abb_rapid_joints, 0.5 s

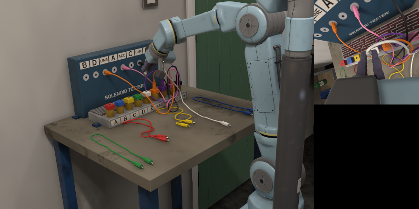R joints 9 5 6 100 -5 35 1, 592 -19 169, 70 1 -72, -18 -96 -19, 11. Torso joints 296. Camera -374 836 504, 69 -64 -34, -70 -72 -5
MoveAbsJ [9.0,5.4,6.5,100.4,-5.0,35.0,0.5], vmax, fine, tool0;
g_MoveTo 11.1;
Set_torso [296.0];

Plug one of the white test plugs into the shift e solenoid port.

MoveAbsJ [10.4,7.1,8.0,102.5,-4.8,31.0,-12.8], vmax, fine, tool0;
g_MoveTo 5.6;
